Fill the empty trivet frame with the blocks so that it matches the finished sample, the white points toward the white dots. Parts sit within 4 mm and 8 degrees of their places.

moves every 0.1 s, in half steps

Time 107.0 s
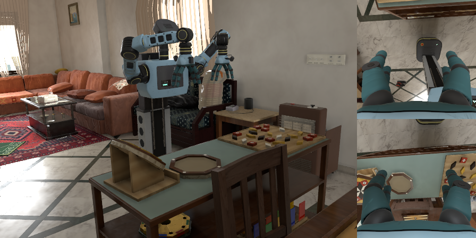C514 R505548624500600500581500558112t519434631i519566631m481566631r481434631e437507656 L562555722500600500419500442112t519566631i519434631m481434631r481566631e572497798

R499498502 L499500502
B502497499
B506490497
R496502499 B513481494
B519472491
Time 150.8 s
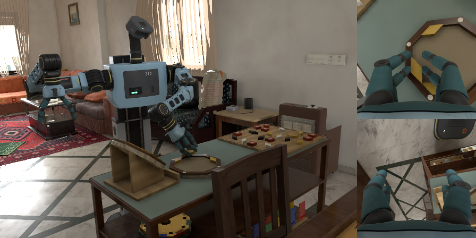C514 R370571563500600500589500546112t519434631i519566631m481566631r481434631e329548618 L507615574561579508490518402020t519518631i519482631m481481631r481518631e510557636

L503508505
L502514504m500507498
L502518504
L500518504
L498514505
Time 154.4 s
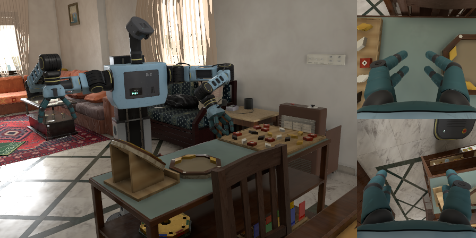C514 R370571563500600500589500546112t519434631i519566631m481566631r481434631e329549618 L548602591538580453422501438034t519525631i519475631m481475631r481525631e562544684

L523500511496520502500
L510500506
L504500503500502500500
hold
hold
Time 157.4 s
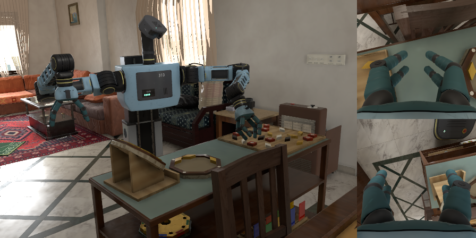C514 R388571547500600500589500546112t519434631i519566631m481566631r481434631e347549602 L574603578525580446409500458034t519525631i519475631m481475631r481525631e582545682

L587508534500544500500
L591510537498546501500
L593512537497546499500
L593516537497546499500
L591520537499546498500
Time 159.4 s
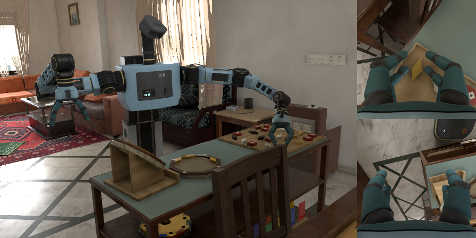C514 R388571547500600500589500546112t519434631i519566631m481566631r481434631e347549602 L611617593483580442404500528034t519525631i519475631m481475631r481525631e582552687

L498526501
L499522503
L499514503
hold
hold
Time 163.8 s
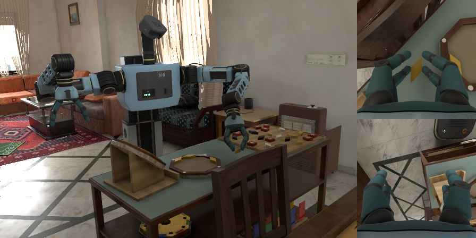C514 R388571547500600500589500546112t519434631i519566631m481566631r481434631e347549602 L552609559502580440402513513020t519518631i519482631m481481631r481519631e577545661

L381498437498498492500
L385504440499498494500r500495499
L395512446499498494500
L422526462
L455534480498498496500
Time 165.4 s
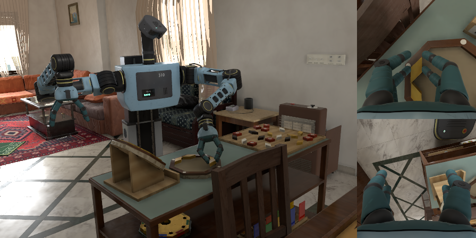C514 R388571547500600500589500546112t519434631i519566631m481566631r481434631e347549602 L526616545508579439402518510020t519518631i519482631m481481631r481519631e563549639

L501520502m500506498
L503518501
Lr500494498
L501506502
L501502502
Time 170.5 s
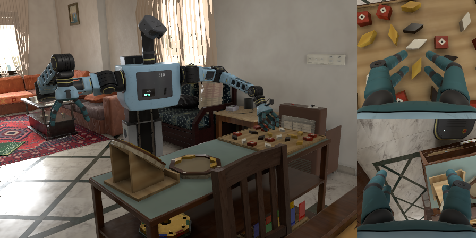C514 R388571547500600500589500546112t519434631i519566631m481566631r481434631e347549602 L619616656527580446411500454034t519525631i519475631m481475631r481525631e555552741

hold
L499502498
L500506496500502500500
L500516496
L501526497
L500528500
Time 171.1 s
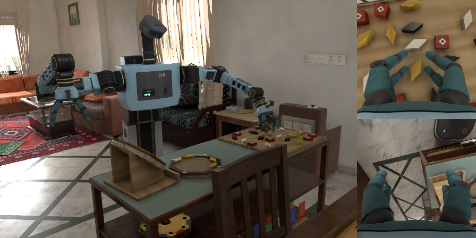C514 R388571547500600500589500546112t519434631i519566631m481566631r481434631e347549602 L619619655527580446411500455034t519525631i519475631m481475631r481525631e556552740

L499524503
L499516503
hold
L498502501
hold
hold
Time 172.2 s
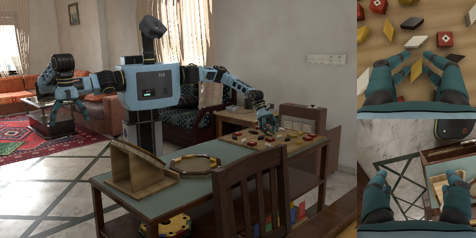C514 R388571547500600500589500546112t519434631i519566631m481566631r481434631e347549602 L619622655527580446411500455023t519520631i519481631m481480631r481520631e557552739

L498498501t500487496i500521492m500521492r500479492
L498492501t500479490i500533482m500534482r500466482
L498482501t500479490i500530482m500535480r500465480
L498468501t500509504i500485506m500499501r500501501
L498460501e492502506
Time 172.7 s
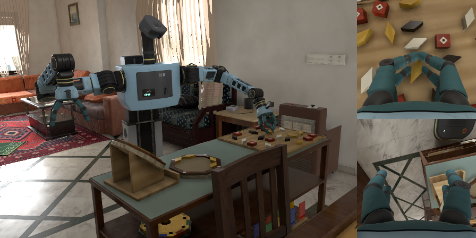C514 R388571547500600500589500546112t519434631i519566631m481566631r481434631e347549602 L619620655527580446411500455000t519509627i519497625m481482630r481518630e557551740

L499468503t500510504e492504506
hold
hold
Lt500500501
Lm500502500
L497498499500502500500t500499500r500498499
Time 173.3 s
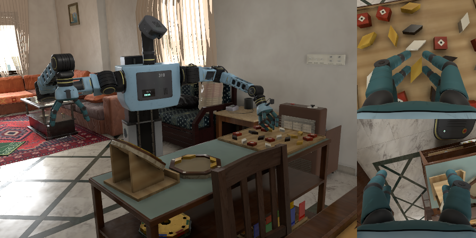C514 R388571547500600500589500546112t519434631i519566631m481566631r481434631e347549602 L619616655527580446411500455021t519519631i519482631m481480632r481520632e555552740

L491490491502504499500
L479480479502510499500
L458478458501518497500m500503499r500498499
L439478436501524497500r500497500
L423484417501530497500e524500480
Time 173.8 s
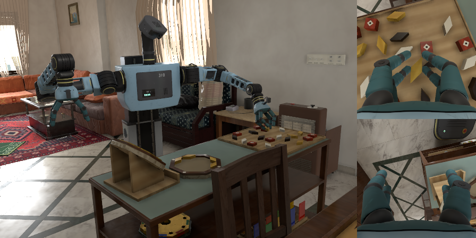C514 R388571547500600500589500546112t519434631i519566631m481566631r481434631e347549602 L613612648523580445407501463020t519518631i519482631m481481632r481519631e557551739

L413488406500534496500m500503499
L409490402500534496500r500497499
L409492402500534496500m500503499
L409494402500534496500
L408494400498534496500m500504498r500496498
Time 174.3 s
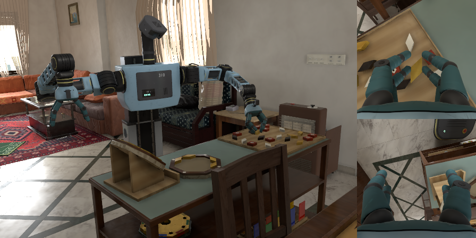C514 R388571547500600500589500546112t519434631i519566631m481566631r481434631e347549602 L591610625510580441401506490020t519518631i519482631m481481631r481519631e566549731

L408496400498532496500
L408494400498532496500
L410494399498532496500r500496499
L411494401498532496500m500504499
L409496402498532496500
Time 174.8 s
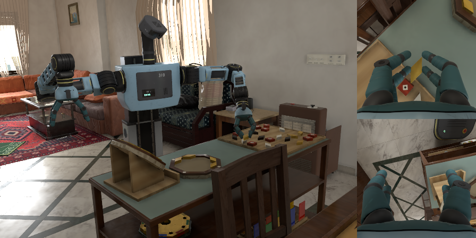C514 R388571547500600500589500546112t519434631i519566631m481566631r481434631e347549602 L571610602498580440401508514020t519518631i519482631m481481631r481519631e577548712

L411496401498532496500e534488382
L410494399498530496500e526484374
L411494398497530495500r500495499e512480372
L411494398497530495500m500505499
L412496400497532495500
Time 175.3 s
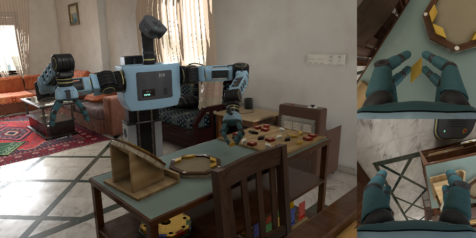C514 R388571547500600500589500546112t519434631i519566631m481566631r481434631e347549602 L553609582488580441407512535020t519518631i519482631m481481631r481519631e582545685

L412496400496532495500
L411496401496532497500m500505499
L412496400496532497500r500495499
L411496398496532497500
L411498398494534496500m500505499
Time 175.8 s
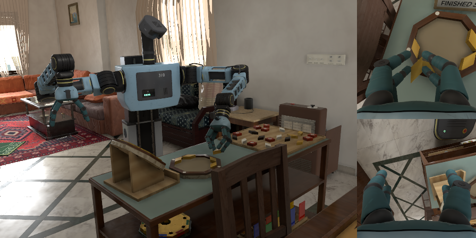C514 R388571547500600500589500546112t519434631i519566631m481566631r481434631e347549602 L531609557475580445420515558020t519518631i519482631m481481631r481519631e576545658

L412500400494534496500
L417508405494534496500r500494499
L425514412495532498500
L445524435495524498500
L468532462496516500500m500506499r500494498
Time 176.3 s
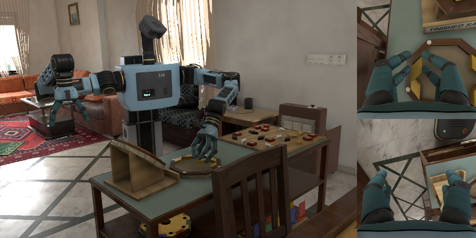C514 R388571547500600500589500546112t519434631i519566631m481566631r481434631e347549602 L514612538464579451436518575020t519518631i519482631m481481631r481518632e561552637

L488524484
hold
Lm500506498
L501500502
Lm500507498
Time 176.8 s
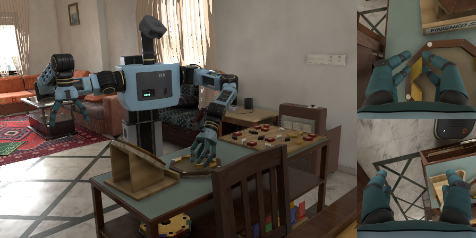C514 R388571547500600500589500546112t519434631i519566631m481566631r481434631e347549602 L513615537463578451438518576020t519518631i519482631m481481632r481518631e558555635

hold
hold
L504498505m500507497r500494497
hold
hold
hold
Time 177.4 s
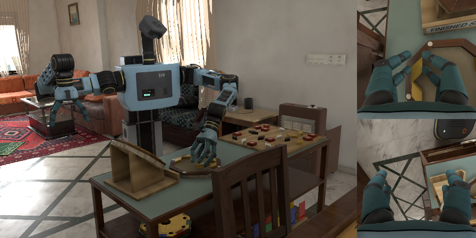C514 R388571547500600500589500546112t519434631i519566631m481566631r481434631e347549602 L513615537463578450438518576020t519518631i519482631m481482631r481519631e558555635

hold
L500502504
L498506505
L498512505m500506498
L499516503
L501518502
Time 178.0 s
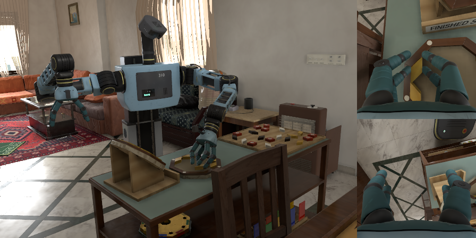C514 R388571547500600500589500546112t519434631i519566631m481566631r481434631e347549602 L513617537463578450438518576020t519518631i519482631m481482631r481519631e558556635

L500516500r500493499
hold
L501506502
L501502502
hold
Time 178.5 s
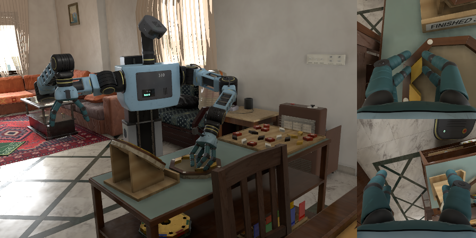C514 R388571547500600500589500546112t519434631i519566631m481566631r481434631e347549602 L513619537463578450438518576020t519518631i519482631m481482631r481519631e557557635

Lm500506499
hold
Lr500492498
Lt500506500i500494500m500500499r500499498
Lt500507500i500493500m500498499r500501498
Lm500497499r500502498
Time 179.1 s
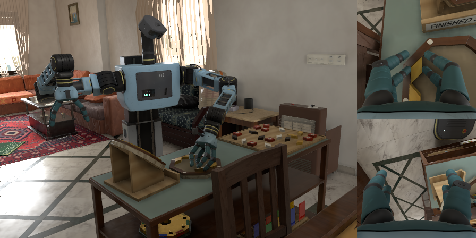C514 R388571547500600500589500546112t519434631i519566631m481566631r481434631e347549602 L513619537463578450438519576028t519522631i519478631m481481630r481520631e557557635

Li500497500m500496500r500502499
Lm500495500r500502500
Lm500495501r500503501
Lr500504501
L501498502r500505501
hold
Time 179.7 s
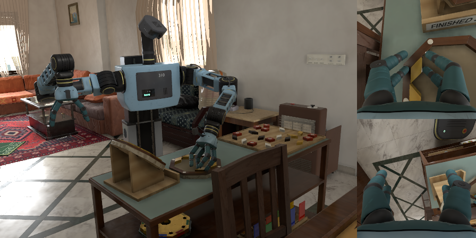C514 R388571547500600500589500546112t519434631i519566631m481566631r481434631e347549602 L513619537463578450438518576033t519525631i519475631m481476631r481521630e557557635

L504498498r500505501
L506498495r500505502
L508498494r500505502
L508498494500500500500
L505498496
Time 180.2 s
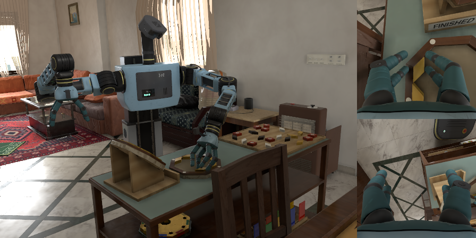C514 R388571547500600500589500546112t519434631i519566631m481566631r481434631e347549602 L514619536463579451438518576033t519525631i519475631m481475631r481527631e556557634

hold
L500498500r500499500
L499494503r500498500
L500478504r500497500e504482498
L503460507r500497499
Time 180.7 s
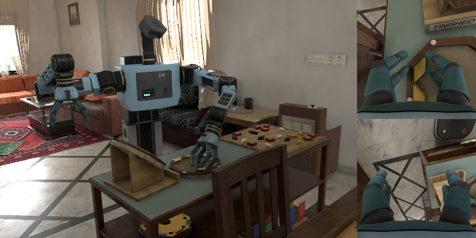C514 R388571547500600500589500546112t519434631i519566631m481566631r481434631e347549602 L514618535463579451438518576033t519525631i519475631m481475631r481527632e556557634

L528452526500490500500
L556456548503480501500
L585468570504472503500
L598482584504470505500
L605490590503468505500
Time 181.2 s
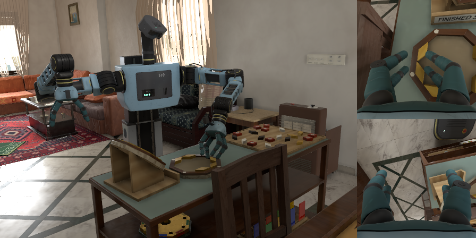C514 R388571547500600500589500546112t519434631i519566631m481566631r481434631e347549602 L524610543469579447429517568033t519525631i519475631m481475631r481525631e568548645

L606496591504468505500
L608496590504468503500
L608498590504470505500e542488602
L608498590504470505500e535492601
L608500590503470505500e527496602
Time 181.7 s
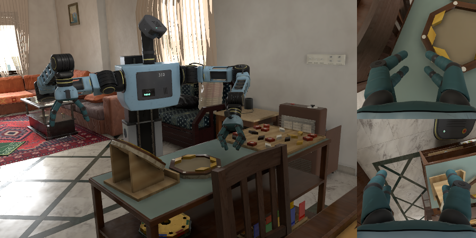C514 R388571547500600500589500546112t519434631i519566631m481566631r481434631e347549603 L548609562479579442414514550033t519525631i519475631m481475631r481525631e580545668

L606502591502470504500e520500601
L608500590502470504500
L608500590504470503500
L608500590504472505500
L608500590503472505500
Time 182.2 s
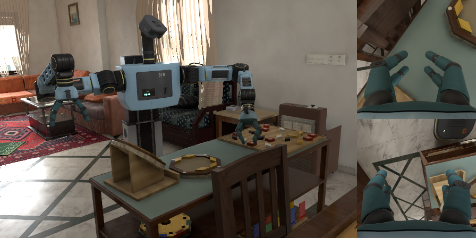C514 R388571547500600500589500546112t519434631i519566631m481566631r481434631e347549602 L574609583491579440404510527033t519525631i519475631m481475631r481525631e582546691

L608500590503472505500
L608500590502472504500
L608500590502472504500
L606502591502472504500
L606500591502472504500
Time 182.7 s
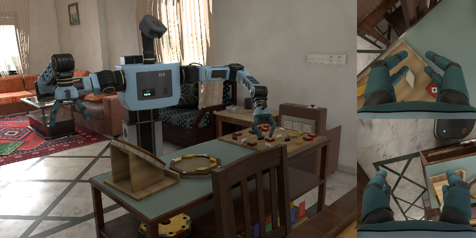C514 R388571547500600500589500546112t519434631i519566631m481566631r481434631e347549602 L597609603501580440400506507033t519525631i519475631m481475631r481525631e579547708

L605500590500474504500
L605500590500474504500
L605502590500474504500e484506532
L605502590501474502500e485508525
L603504590501476502500e488508517
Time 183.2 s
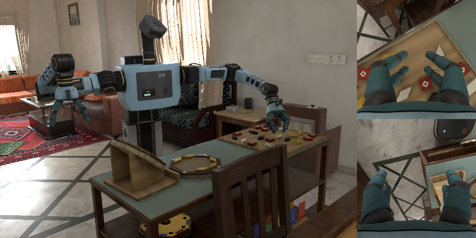C514 R388571547500600500589500546112t519434631i519566631m481566631r481434631e347549602 L621610622510580441401502487033t519525631i519475631m481475631r481525631e575548717

L603508590499476503500e494506510
L599514586499476503500
L591520579499478503500
L568528558501484502500
L542532537500490500500
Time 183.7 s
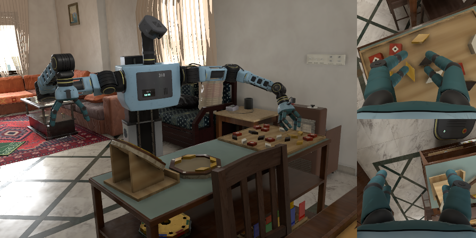C514 R388571547500600500589500546112t519434631i519566631m481566631r481434631e347549602 L642613640517580442404499471033t519525631i519475631m481475631r481525631e575548717

L519526517
hold
L500504504502498499500
hold
L498498501
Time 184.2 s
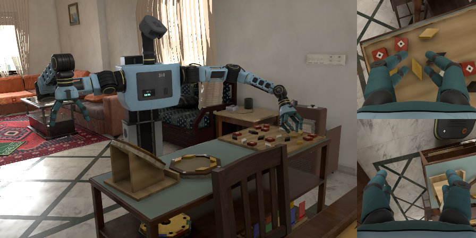C514 R388571547500600500589500546112t519434631i519566631m481566631r481434631e347549602 L644616642518580443405499469033t519525631i519475631m481475631r481525631e575548716

hold
L498500501
L497512499499500498500
L496526497
L498530496
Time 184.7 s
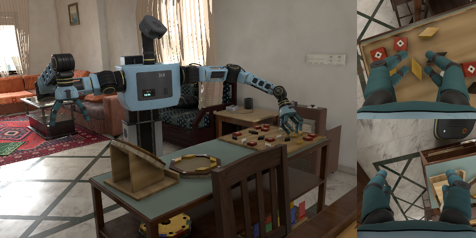C514 R388571547500600500589500546112t519434631i519566631m481566631r481434631e347549602 L644618642519580443405500469033t519525631i519475631m481475631r481525631e576549715

L499526498
L498516501
hold
hold
hold
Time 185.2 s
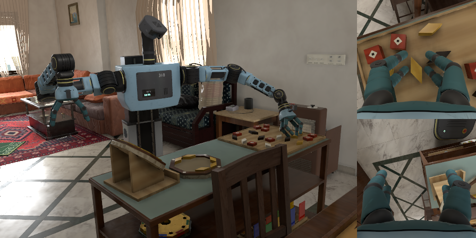C514 R388571547500600500589500546112t519434631i519566631m481566631r481434631e347549602 L644622641519580443405500469033t519525631i519475631m481475631r481525631e576549714

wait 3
L497498499
L496498500
hold
hold
L498498501
hold
Lt500495500i500505500m500504500r500495500
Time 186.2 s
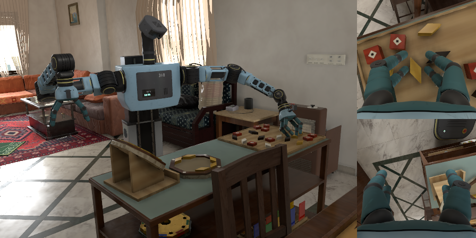C514 R388571547500600500589500546112t519434631i519566631m481566631r481434631e347549602 L644622641519580443405500469033t519525631i519475631m481475631r481525631e576549714

L501498502
L502498504498498501500t500495500i500505500m500504500
Lt500497500i500504500m500504500r500496500
Lt500492498i500512497m500512497r500488497
Lt500499500i500501500m500502500r500498500
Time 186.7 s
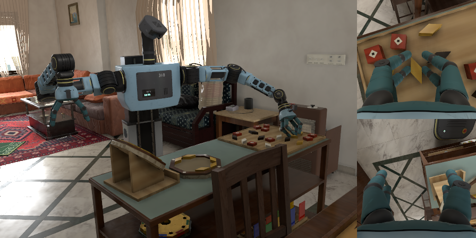C514 R388571547500600500589500546112t519434631i519566631m481566631r481434631e347549602 L644622641519580442405499468015t519516630i519485630m481481631r481518631e576549714

Lt500493498i500512496m500512496r500488496
L498492501t500503501i500496501m500501500r500500501
L498482501
L498468501
L499460503r500498499
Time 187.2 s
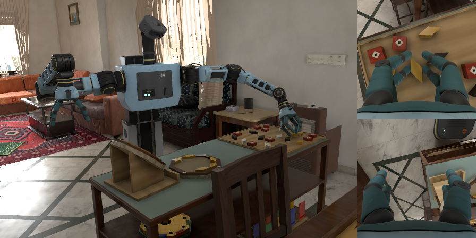C514 R388571547500600500589500546112t519434631i519566631m481566631r481434631e347549602 L644619641519580442405500468019t519518631i519483631m481481631r481520632e576549715

L499466503m500502500
hold
Lr500498499
Lm500503500
Lr500497499
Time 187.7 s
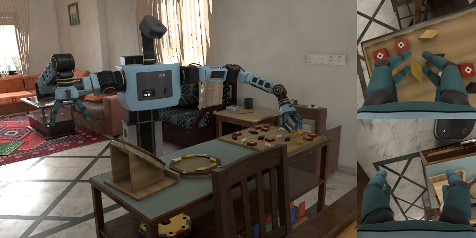C514 R388571547500600500589500546112t519434631i519566631m481566631r481434631e347549602 L644616641519580443405500468020t519518631i519482631m481481632r481519631e575548716

L497498499
L488490494500502500500
L473482486500504500500m500503499
L449478471501506502500
L423478455501510502500m500504499r500497499
